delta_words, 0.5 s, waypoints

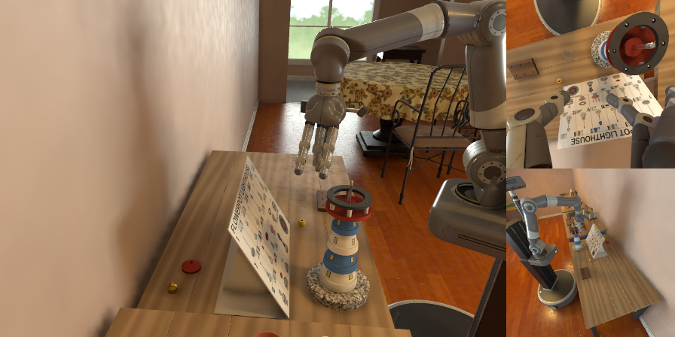R 189 410 922, 1 100 -1, -38 -1 -93, 65, tips 0 -49 176, 30 124 157, 0 39 178, -30 125 157. Base. Camera 759, 0 43 90, 100 -1 0

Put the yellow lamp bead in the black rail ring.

R left 27 down 82 away 107 tipaway 1 ccw 16 close 24t500514500i500500501m500490499r500499500 B500500500
